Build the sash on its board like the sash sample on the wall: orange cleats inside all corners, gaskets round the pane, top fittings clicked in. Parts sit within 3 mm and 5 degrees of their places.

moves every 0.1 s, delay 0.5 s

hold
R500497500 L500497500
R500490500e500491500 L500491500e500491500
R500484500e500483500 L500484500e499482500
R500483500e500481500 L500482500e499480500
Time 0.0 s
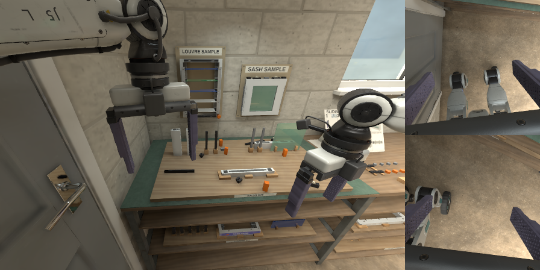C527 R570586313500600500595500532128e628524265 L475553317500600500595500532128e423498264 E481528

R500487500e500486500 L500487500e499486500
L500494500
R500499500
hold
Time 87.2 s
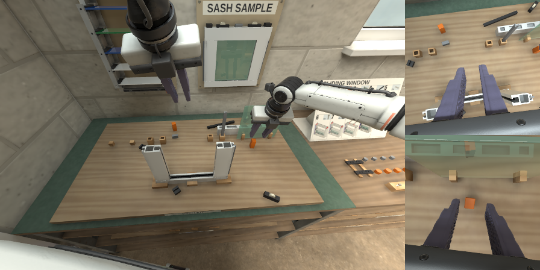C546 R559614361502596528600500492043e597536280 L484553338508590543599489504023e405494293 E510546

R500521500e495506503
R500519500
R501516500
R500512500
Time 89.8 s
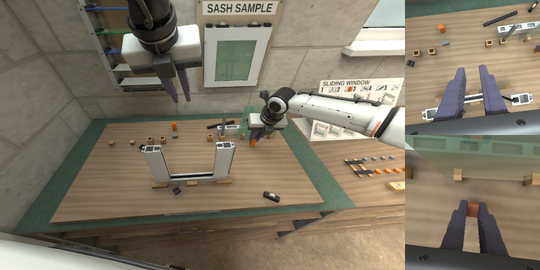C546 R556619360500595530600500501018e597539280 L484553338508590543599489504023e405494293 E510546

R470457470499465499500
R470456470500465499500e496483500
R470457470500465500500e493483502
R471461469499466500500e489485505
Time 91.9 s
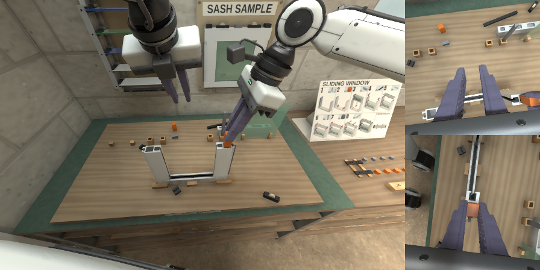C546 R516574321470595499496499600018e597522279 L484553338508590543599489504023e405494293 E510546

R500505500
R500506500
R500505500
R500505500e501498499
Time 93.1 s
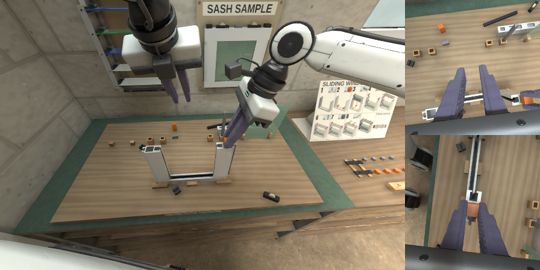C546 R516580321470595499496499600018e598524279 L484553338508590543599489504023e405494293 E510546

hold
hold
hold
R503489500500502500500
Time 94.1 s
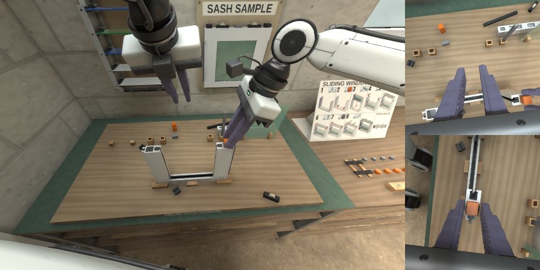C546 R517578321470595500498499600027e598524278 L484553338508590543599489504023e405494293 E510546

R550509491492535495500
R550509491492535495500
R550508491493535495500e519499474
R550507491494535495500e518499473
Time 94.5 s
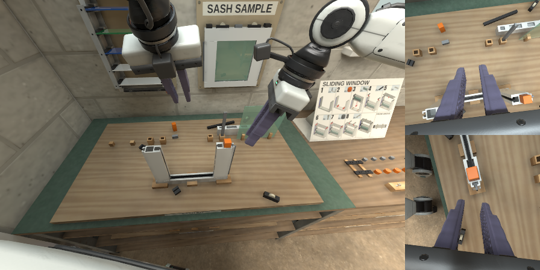C546 R534574318475597500538509592027e606520271 L484553338508590543599489504023e405494293 E510546

R550507491495535495500e516501474
R550508491495535495500
R550508491496535495500
R550508491497536495500
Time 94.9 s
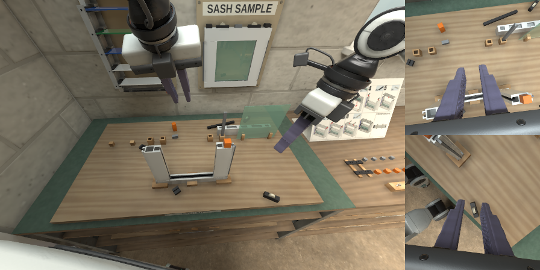C546 R556578314482598500580514558027e617521260 L484553338508590543599489504023e405494293 E510546

R550508491497536495500
R550508492498535495500
R548508492498534495500e506502481
R538506493499527496500
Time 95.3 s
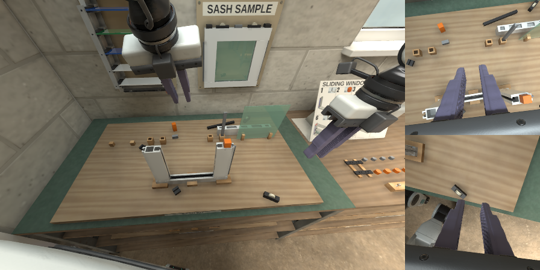C546 R579582310489599500599510506027e625521248 L484553338508590543599489504023e405494293 E510546

R525503496500518497500
R513502498500509498500
hold
R500500500
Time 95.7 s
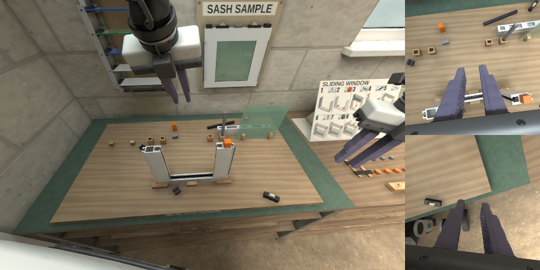C546 R601585305497600500588503453027e630525237 L484553338508590543599489504023e405494293 E510546

hold
R500499500500500500500
B500500506
B500500517
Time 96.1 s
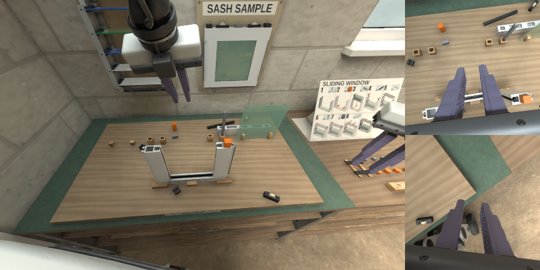C546 R611586304500600500575500434027e631525232 L484553338508590543599489504023e405494293 E510546

R499500500 B500500529
R498500501 L498500500 B500500540
B500500549
B500500558
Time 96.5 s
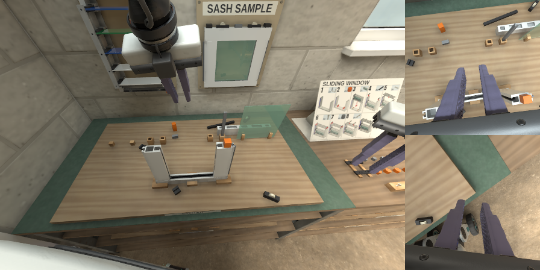C546 R611586304500600500575500434027e631525232 L484553338508590543599489504023e405494293 E510546

B500500565
R499500501 L499500500 B500500571
B500500574
B500500575
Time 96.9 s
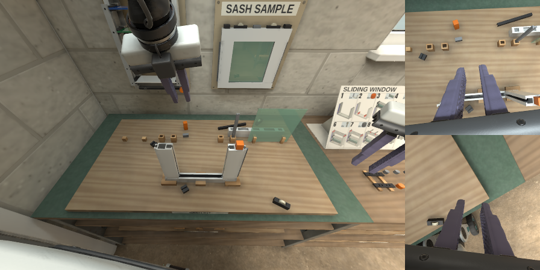C546 R610586304500600500575500434027e631525229 L484553338508590543599489504023e407494295 E510546

B500500575
B500500573
B500500569
B500500564
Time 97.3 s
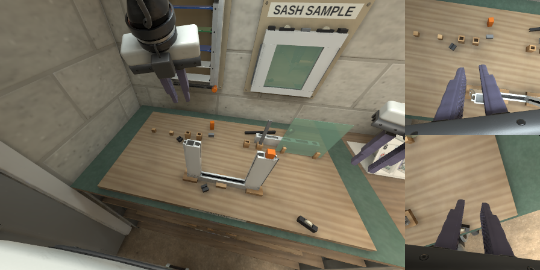C546 R610586304500600500575500434027e632525228 L484553338508590543599489504023e407494295 E510546

B500500556
B500500547
R501500499 L501500500 B500500537
B500500526
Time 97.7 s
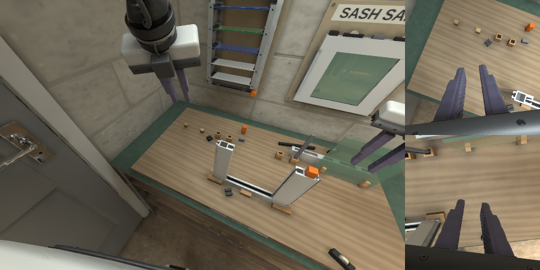C546 R610586304500600500575500434027e632525229 L484553338508590543599489504023e407494295 E510546

B500500514
R501500499 L502500500
hold
hold
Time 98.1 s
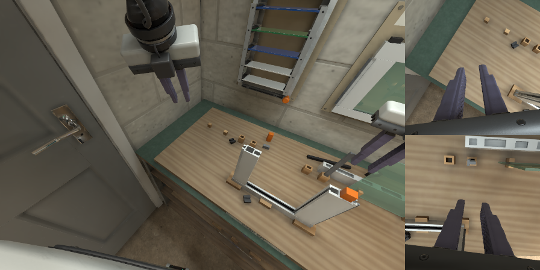C546 R610586304501600500575499434027e631525230 L484553338508590543599489504023e406494294 E510546

hold
L499500500
hold
hold
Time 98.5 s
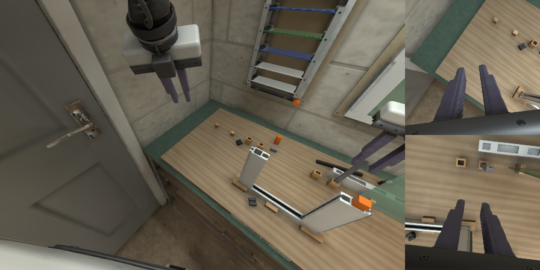C546 R610586304501600500575500434027e631525232 L484553338508590543599489504023e405494293 E510546

E499500
E484500
E456500
E424500
E403500
E401500
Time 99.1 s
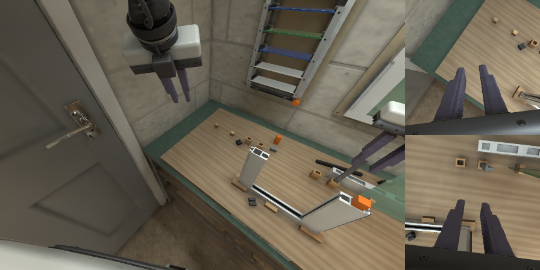C546 R610586304500600500575500434027e631525232 L484553338508590543599489504023e405494293 E510546

E420500
hold
hold
hold
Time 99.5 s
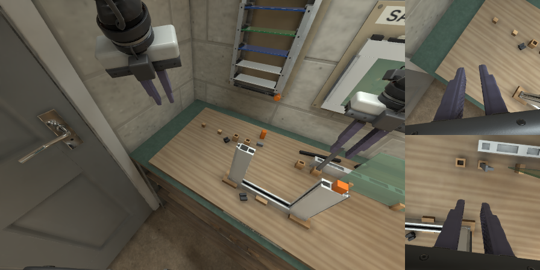C546 R598586320500600500584500446027e629525252 L468553334501590543598489519023e397494278 E501546

hold
hold
hold
hold
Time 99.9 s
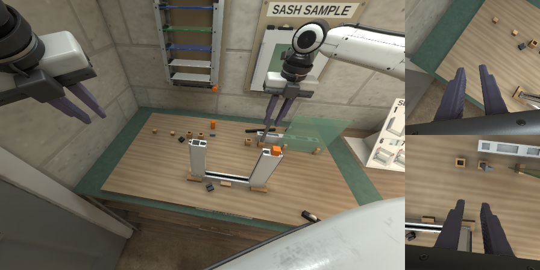C546 R559586350500600500598500480027e612525298 L432553317486590541584489553023e386494239 E480546

R505498511503499500500
R511496522506498499511
R514496528508498499500
R515496530509498499500
R512496523507498499500
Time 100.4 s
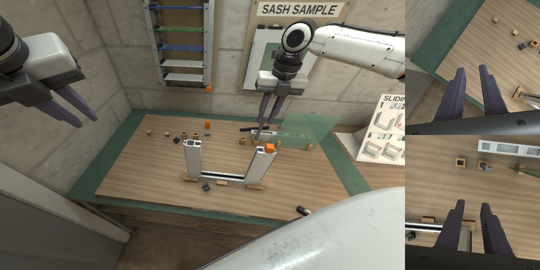C546 R556586351500600500598500482027e611525301 L430553315484590541583489555023e386494236 E479546

R507497514504499499500
R503499506
hold
hold
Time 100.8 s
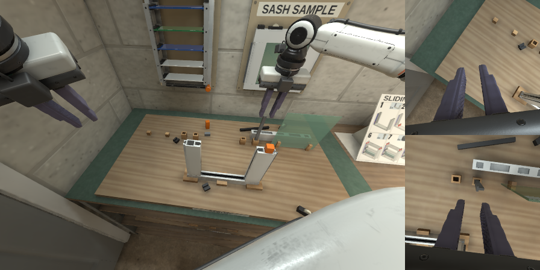C546 R560585361501600510599500485027e611525301 L430553315485590541583489555023e386494236 E479546

R500500500
hold
hold
R500512500
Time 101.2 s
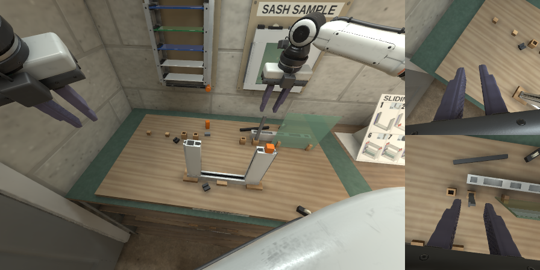C546 R563584366502599515599500486038e611525301 L430553315484590541583489555023e386494236 E479546

R499523500
R500523500
R500516500
R500508500
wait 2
R500500500501500500462
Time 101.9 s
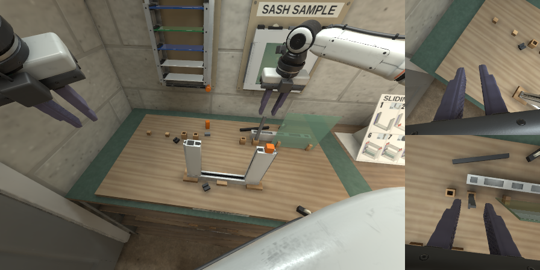C546 R563589367502599515599500486038e611527301 L430553315485590541583489555023e386494236 E479546

hold
hold
hold
hold
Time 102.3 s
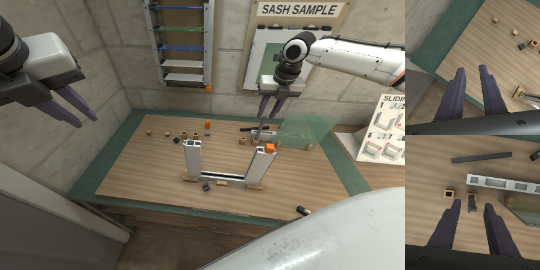C546 R563593367502599515599500486038e612528301 L430553315485590541583489555023e386494236 E479546

hold
hold
hold
R500487500
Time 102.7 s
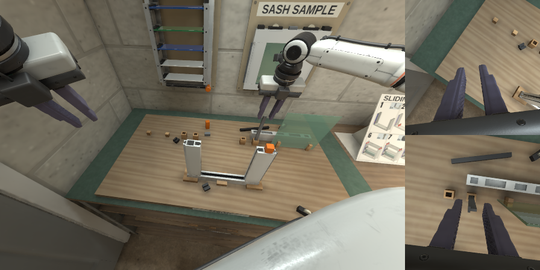C546 R563593367502599516599500486023e612528300 L430553315484590541583489555023e386494236 E479546

R500474500
R498464499499499500500e496488502
R495458498500496499500e495484502
R487463494500486499500
R477473489500475500500
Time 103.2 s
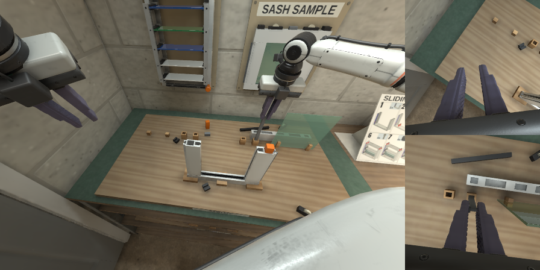C546 R563593366502599515599500486013e612528300 L430553315484590541583489555023e386494236 E479546

R471479486500468500500
R469480484500466500500
R468481483500465500500
R468481483499465500500
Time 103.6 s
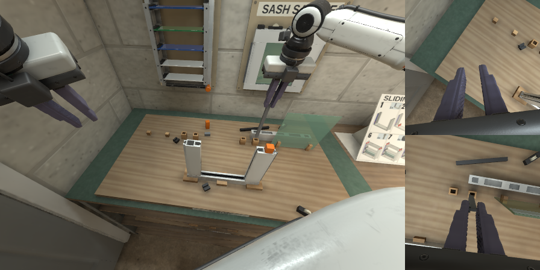C546 R561576366502599516600500492013e611524301 L430553315484590541583489555023e386494236 E479546

R468482484499465500500e487489508
R468482484500465500500e487488507
R469481483500465500500e485489508
R469481483500465500500e483490509
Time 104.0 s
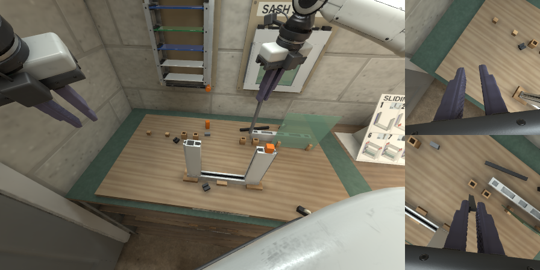C546 R548566359494599515592499540013e608521302 L430553315484590541583489555023e386494236 E479546

R469481483500465501500
R469481483500465501500
R469481483500466500500
R469481483500465500500
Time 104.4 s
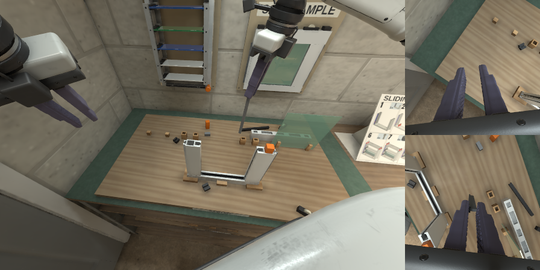C546 R534558352488599509558499581013e603516306 L430553315484590541583489555023e386494236 E479546

R469482483500465500500e472488509
R470482482500465500500e470487507
R471481482500465500500e469484504
R471481483500465500500e468481501
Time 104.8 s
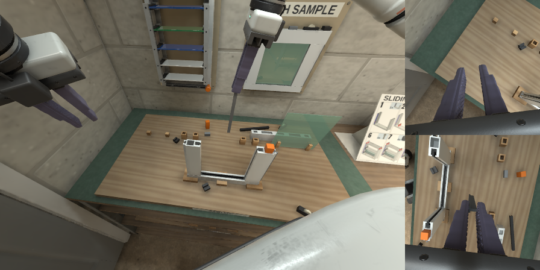C546 R521550344484599502508500600013e594512310 L430553315484590541583489555023e386494236 E479546

R470481484500465500500e467477497
R470483483500465501500e466477495
R471486483500465501500e466482495
R472492484500466500500e466488495
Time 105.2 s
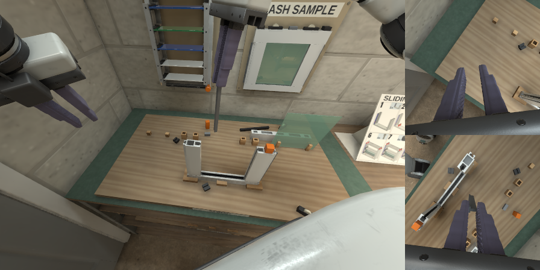C546 R507541337486599493455500589013e581507315 L430553315484590540583490555023e386494236 E479546

R475502486500470500500e472492495
R480511489500476501500e480499499
R489516494500486501500
R496516498
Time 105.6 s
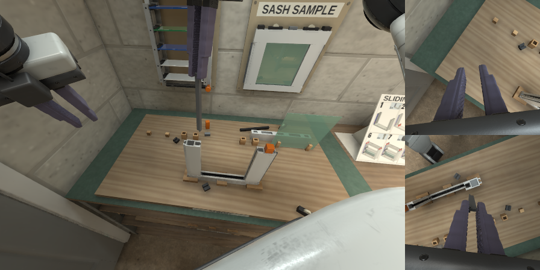C546 R494533329491599486415500553013e566497314 L430553315484590541583489555023e386494236 E479546

R500510500500499500500
R500504500500500500500
R500500500
hold
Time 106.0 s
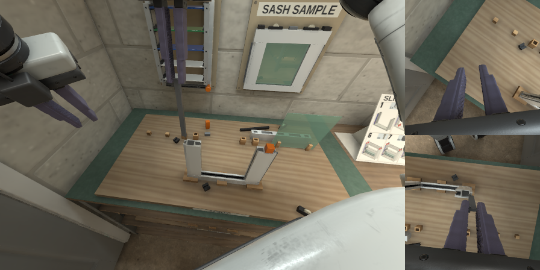C546 R484535323498599484401500515013e553494312 L430553315484590541583489555023e386494236 E479546

hold
hold
R500501501
R500504501
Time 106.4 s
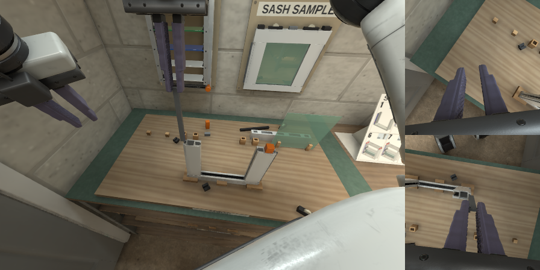C546 R483539323498599484401500513013e553496314 L430553315484590541583489555023e386494236 E479546

R501506501
R501505500
R500504500
R499505500
R500505500
R500505500
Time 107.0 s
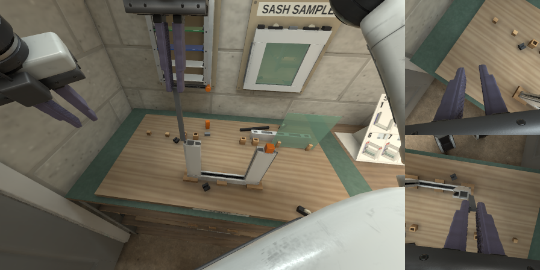C546 R483539324498599484401500513013e553496314 L430553315485590541583489555023e386494236 E479546

R500505500
R500505500
R500505500
R500504500
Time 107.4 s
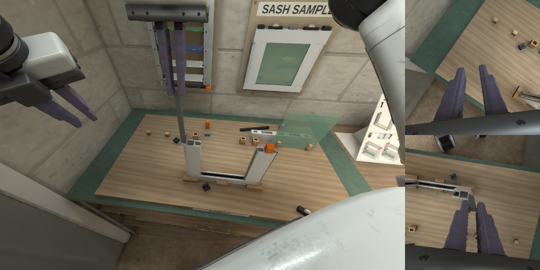C546 R483542324498599484401500513013e554497314 L430553315485590541583489555023e386494236 E479546

R500504500
R500505500
R500504500
hold
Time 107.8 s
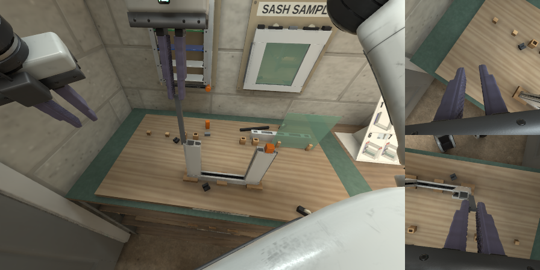C546 R484544324498599484401500513013e554498315 L430553315485590541583489555023e386494236 E479546

hold
hold
R500513500e502501501
R500526500
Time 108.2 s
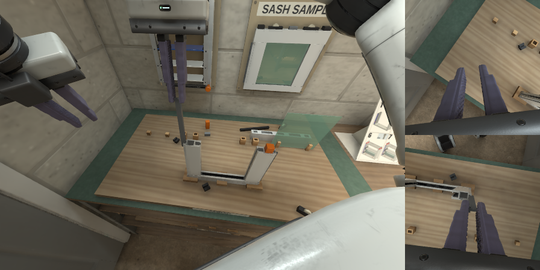C546 R484546324498599484401500513013e555499316 L430553315485590541583489555023e386494236 E479546

R500530500
R500529500501500500500
R500530500
R500530500e502509504
R500530500
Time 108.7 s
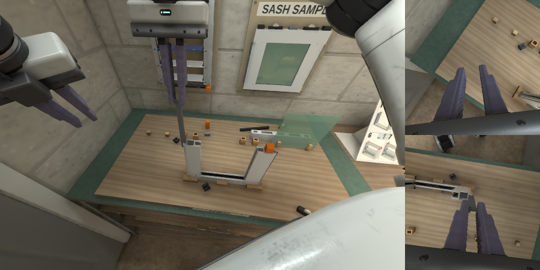C546 R484549324498599484401500513013e555500316 L430553315484590541583489555023e386494236 E479546

R500529500
R500529500
R500528500
R500522500
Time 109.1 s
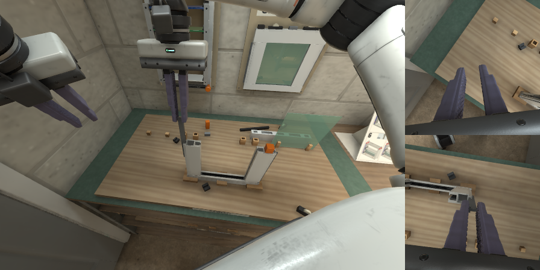C546 R483562323498599485401500513013e557505319 L430553315485590541583489555023e386494236 E479546

R500514500500501500510
R500506500
hold
R500500500
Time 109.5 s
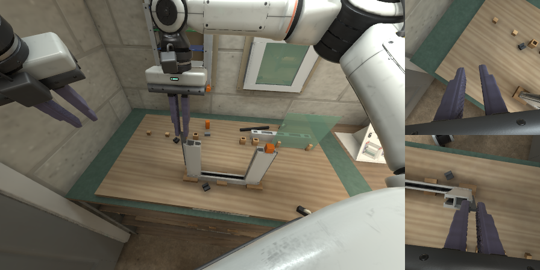C546 R483575323498599485401500513013e558511320 L430553315485590541583489555023e386494236 E479546

hold
hold
hold
hold
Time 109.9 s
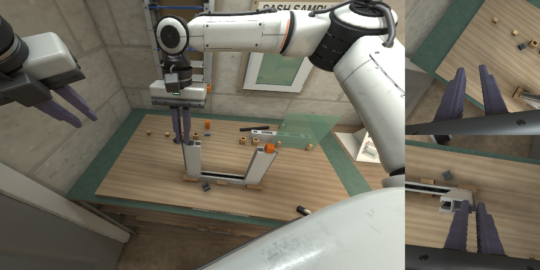C546 R483582323498599485401500514013e559514321 L430553315485590541583489555023e386494236 E479546

R501494505500505499500e499493498
R503489511501512498522
R506493520503521497500
R508501527504529497500
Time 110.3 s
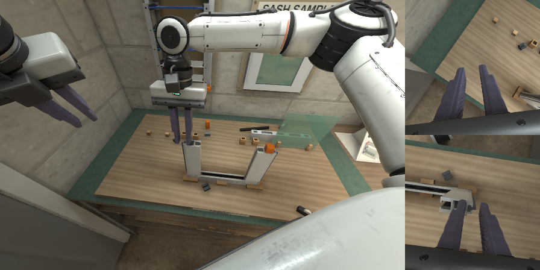C546 R483582323498599485401500514023e559514321 L430553315484590541583489555023e386494236 E479546

R509508530505533498500e506497499
R509513531505534498500e505498499
R508516531505534498500e503501500
R509517531504534499500e503503501
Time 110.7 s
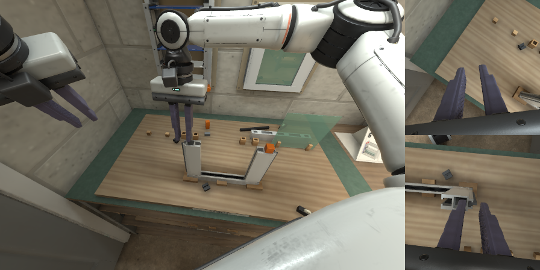C546 R484580326498599486403501522023e559512321 L430553315484590541583489555023e386494236 E479546

R509517531504534500500e504504501
R509517530505534501500e503504501
R509517530505533501500e502505501
R509517531504533502500e501507502
